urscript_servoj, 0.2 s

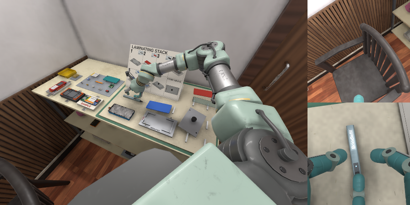R joints 96 45 -118 94 -122 42 -32, 639 -237 69, 52 22 -83, -2 -96 -27, 37, tips 0 -26 147, 23 13 147, -23 14 147. L joints 119 2 81 142 56 138 101, 353 488 336, 79 20 -58, 35 -92 16, 142, tips 0 82 147, 71 -41 147, -71 -41 147. Torso joints 382. Base. Head -33 47. Camera 93 -45 576, 57 -38 -73, -55 -83 0
servoj([1.6726, 0.7804, -2.0663, 1.6409, -2.1325, 0.7291, -0.5567]) # right
rq_move(188) # right
set_thumb([0.000, -0.026, 0.147]) # right
set_index([0.023, 0.013, 0.147]) # right
set_middle([-0.023, 0.014, 0.147]) # right
servoj([2.0791, 0.0291, 1.4157, 2.4852, 0.9739, 2.4021, 1.7617]) # left
rq_move(0) # left
set_thumb([0.000, 0.082, 0.147]) # left
set_index([0.071, -0.041, 0.147]) # left
set_middle([-0.071, -0.041, 0.147]) # left
set_torso([0.382])
set_base([0.000, 0.000, 0.0000])
set_head([-0.5842, 0.8164])

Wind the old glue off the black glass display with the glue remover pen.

servoj([1.7284, 0.6631, -2.1175, 1.4387, -1.7154, 0.8655, -1.1588]) # right
set_middle([-0.024, 0.014, 0.147]) # right
servoj([2.0777, 0.0297, 1.4180, 2.4857, 0.9763, 2.4019, 1.7610]) # left
